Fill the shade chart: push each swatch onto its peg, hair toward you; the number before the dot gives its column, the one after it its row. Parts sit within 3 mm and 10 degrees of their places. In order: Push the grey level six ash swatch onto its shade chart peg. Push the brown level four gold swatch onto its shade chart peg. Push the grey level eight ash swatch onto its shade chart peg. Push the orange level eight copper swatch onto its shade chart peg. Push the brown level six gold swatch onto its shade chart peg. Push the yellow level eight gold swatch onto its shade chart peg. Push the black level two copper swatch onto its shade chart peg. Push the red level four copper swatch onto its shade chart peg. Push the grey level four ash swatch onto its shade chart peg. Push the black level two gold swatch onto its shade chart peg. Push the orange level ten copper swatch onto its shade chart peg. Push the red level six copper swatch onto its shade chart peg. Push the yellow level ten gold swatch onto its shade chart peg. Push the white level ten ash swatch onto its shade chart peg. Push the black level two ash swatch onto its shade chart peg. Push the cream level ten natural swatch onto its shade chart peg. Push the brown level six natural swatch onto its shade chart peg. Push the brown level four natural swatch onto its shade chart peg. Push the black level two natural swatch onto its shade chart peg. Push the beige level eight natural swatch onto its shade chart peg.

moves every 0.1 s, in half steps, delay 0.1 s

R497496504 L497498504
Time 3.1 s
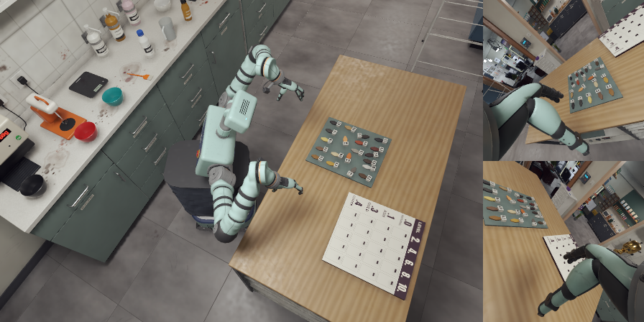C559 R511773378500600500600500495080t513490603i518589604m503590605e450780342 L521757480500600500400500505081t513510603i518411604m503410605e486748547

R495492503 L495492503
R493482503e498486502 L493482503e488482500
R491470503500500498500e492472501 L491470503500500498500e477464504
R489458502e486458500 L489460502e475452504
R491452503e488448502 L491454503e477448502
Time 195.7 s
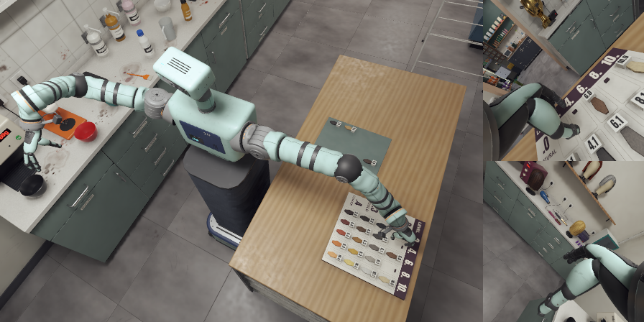C559 R313697383500600500453500412080t513490603i518589604m503590605e315696463 L621816342494600501413495549025t513486605i513435605m505463562e558718374

L493498588
L495496605
L496496623
L494496631
L494496633502502498500
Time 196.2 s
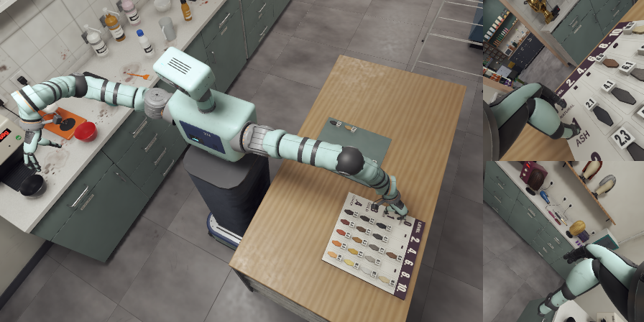C559 R312697383500600500453500412080t513490603i518589604m503590605e315696463 L620816372494600501413495549025t513486605i513436605m505463562e559715377

L494498633
L494498631
L494498631
L495498629
L495502629
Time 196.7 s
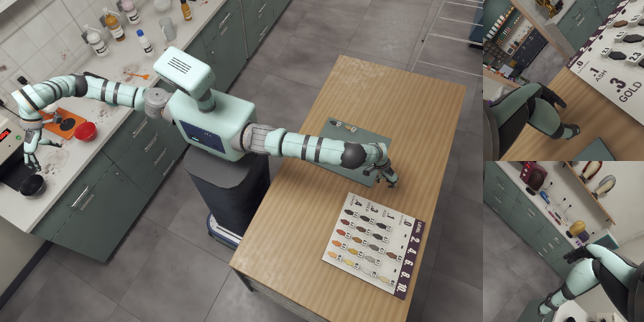C559 R312697383500600500453500412080t513490603i518589604m503590605e315696463 L619816408495600502413495550025t513486605i513436605m505463562e564722386

L493506625e519552556
L494512610502500498500
L495520588
L497520554
L496516522500500500500
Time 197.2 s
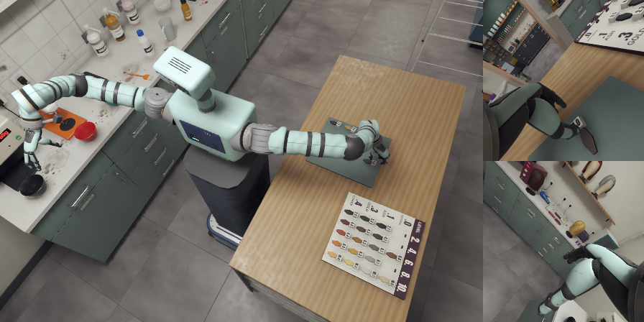C559 R313697384500600500453500412080t513490603i518589604m503590605e315696463 L619821435495600502413495550025t513486605i513436605m505463562e567733400

L497506504
L498500500
hold
hold
hold
hold
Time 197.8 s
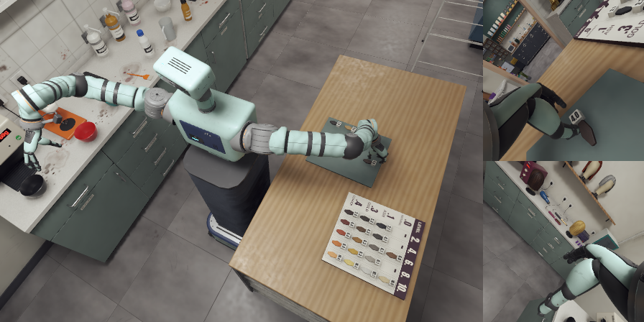C559 R312697383500600500453500412080t513490603i518589604m503590605e315696463 L619822435495600502413495550025t513486605i513436605m505463562e567735401

L498496498
hold
L500498498
hold
hold
L498498500t500499499
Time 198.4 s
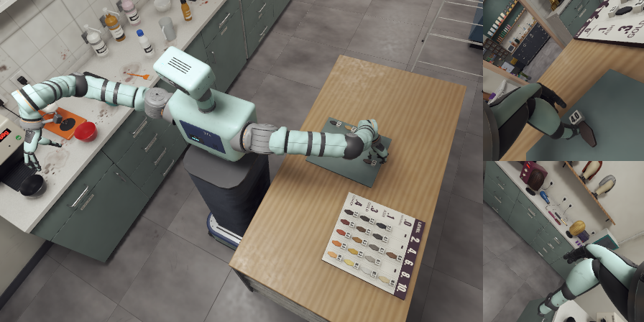C559 R312697383500600500453500412080t513490603i518589604m503590605e315696463 L619822435495600502413495550025t513486605i513436605m505463562e567734401

L498508500t500494499i500504500
L498518500t500495500
L498520498t500496500i500504500
L498518498t500497500i500504500
L498510500t500496500i500504500
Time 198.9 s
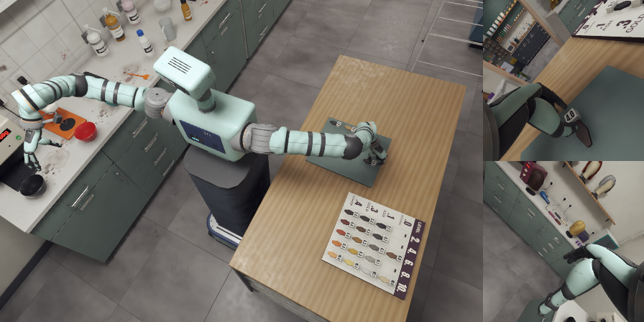C559 R313697383500600500453500412080t513490603i518589604m503590605e315696463 L619827435495600502413495550017t513481604i513440605m505463562e567737403

Li500504500
Lt500496500i500504500
L500498500t500496500i500504500
Lt500496500i500504500
Lt500496500i500504500
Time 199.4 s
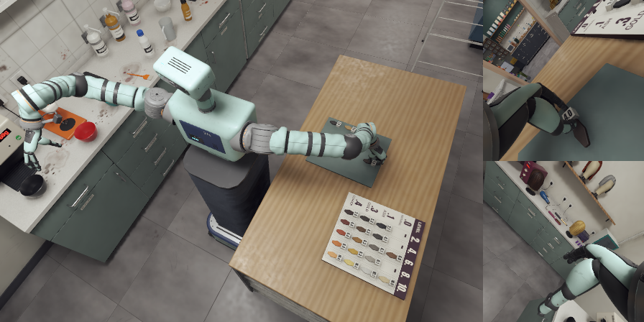C559 R312697383500600500453500412080t513490603i518589604m503590605e315696463 L619827435495600502413495550009t513476605i513446605m505463562e567738403

Lt500496500i500505500
Lt500495500i499500500
L498498500t500497499i500503499
L498492500t500493497i501508497m500500498
L500484500t501489496i502513496m500500497
L502472498t501488496
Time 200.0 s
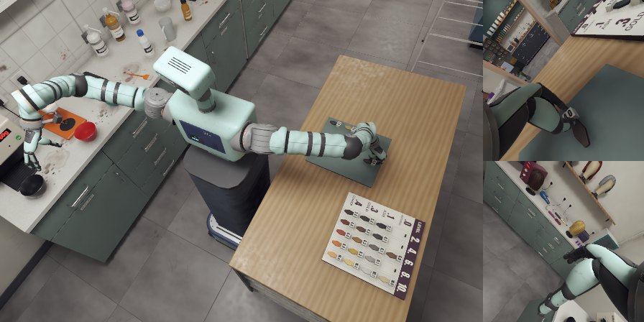C559 R313697383500600500453500412080t513490603i518589604m503590605e315696463 L619826435495600502413495550006t513474604i513448605m505463561e567737402

L506464491m500500497
L520460467
L537460439m500500497
L551470415
L557482402
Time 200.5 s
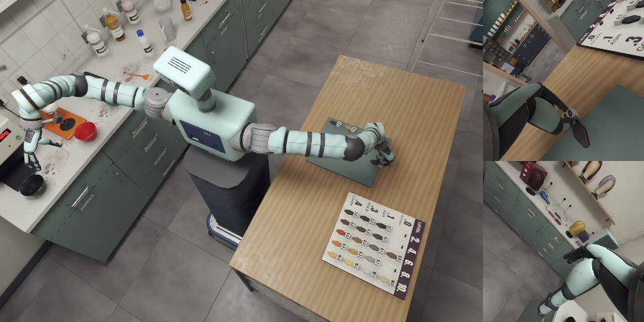C559 R312697383500600500453500412080t513490603i518589604m503590605e315696463 L626817423495600502413494550006t513474604i513448605m505463557e567730396

L558490396m500500498
L554494394
L548496393498498500500
L545496392m500500498
L537496389
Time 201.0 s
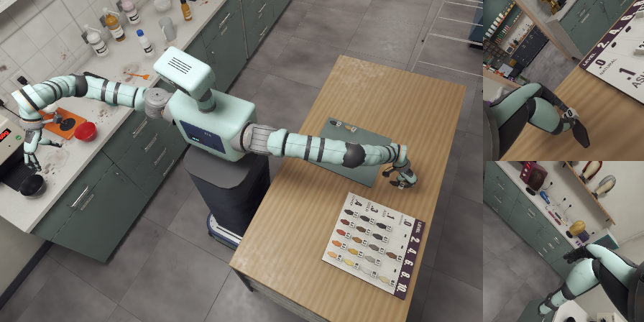C559 R313697383500600500453500412080t513490603i518589604m503590605e315696463 L640816393494600502413494549006t513474604i513448605m505463555e565732390

L529496385498498500500
L520496382
L510496382498498500500
L493496383
L475496386498498500500
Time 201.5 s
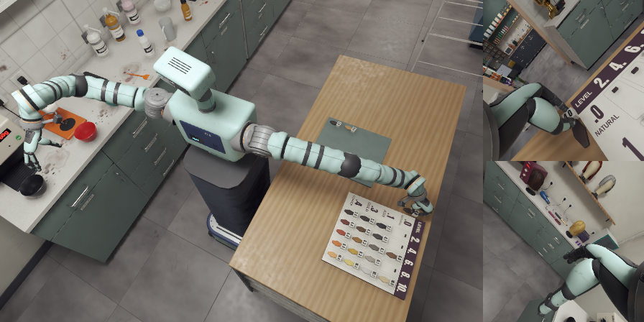C559 R313697383500600500453500412080t513490603i518589604m503590605e315696463 L644816361494600501413494548006t513474604i513448605m505463553e562739383

L455498393
L441500403498498500500
L436506422e478458452
L440512445e484470465
L460516471e487490480
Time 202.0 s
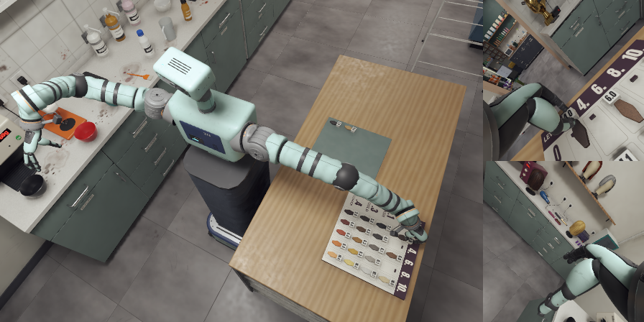C559 R312697383500600500453500412080t513490603i518589604m503590605e315696463 L629819337495600501412495547006t513474604i513448605m505463553e557731370

L482512489498498502500e497502493
L494508499e502508500
Le498502500
hold
hold
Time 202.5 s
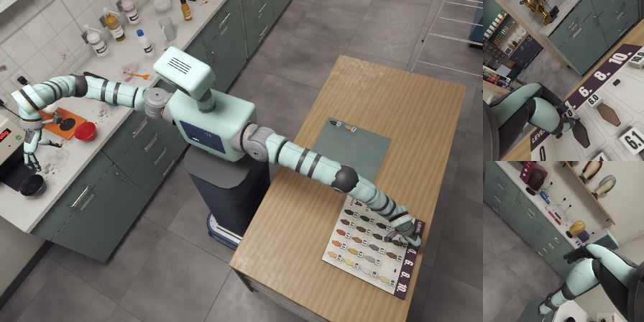C559 R313697383500600500453500412080t513490603i518589604m503590605e315696463 L627821335494600500411495546006t513474604i513448605m505463553e556731368

hold
hold
L499496504
hold
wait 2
L497502504
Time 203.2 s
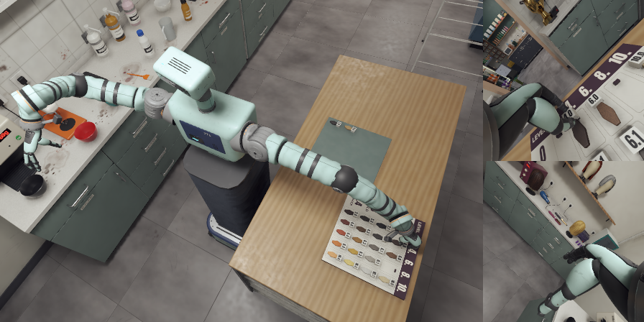C559 R313697383500600500453500412080t513490603i518589604m503590605e315696463 L627821335494600500412495546006t513474604i513448605m505463553e556731369

L497510504
L500514502
L500514502
L500512502
L498512502
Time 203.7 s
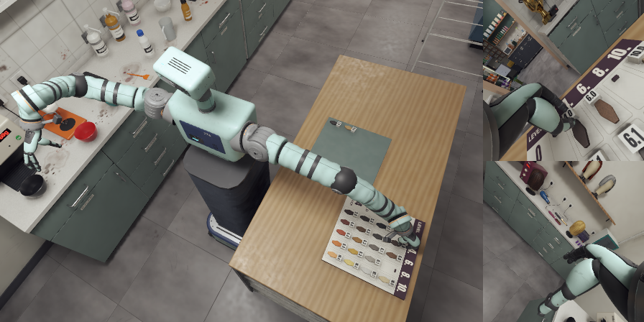C559 R312697383500600500453500412080t513490603i518589604m503590605e315696463 L627825336494600500412495546006t513474604i513448605m505463553e556735369

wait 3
Lt500490497i502512496m500499499
Lt500492498i501509497
L500498502t500497499i500503499m500501500
L500496502t500501500i500499500m500501501
L500494502t500501500i500499500
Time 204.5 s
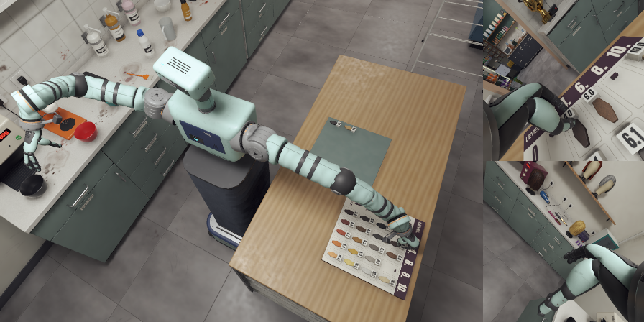C559 R312697383500600500453500412080t513490603i518589604m503590605e315696463 L627826336494600500412495546007t513474604i513447605m505463553e556736369

L500492502t500502500i500498500
L500486502t500502500i500498500
L498478502t500506500i500494500m500500501
L497468508t500510500i500491500m500500503
L495460519i500492500m500500505
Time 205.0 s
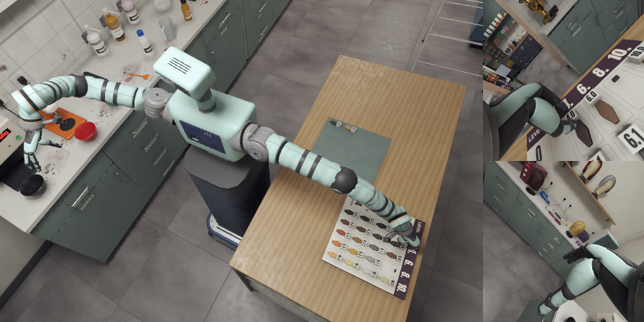C559 R313697383500600500453500412080t513490603i518589604m503590605e315696463 L627822336494600499411495546016t513481604i513440605m505463555e556732369

L486462557m500500505
L474468593502502500500m500500505
L465480614502504500500m500500504
L463490624
L467494626500502500500
